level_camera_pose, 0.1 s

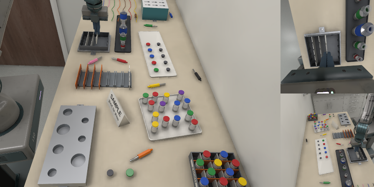R -174 514 899, -1 100 9, 100 0 4, 1. Camera 587, 5 72 69, 100 -7 0
R457628475499600509600500504001

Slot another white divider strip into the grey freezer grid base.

R456629475499600510600500504000
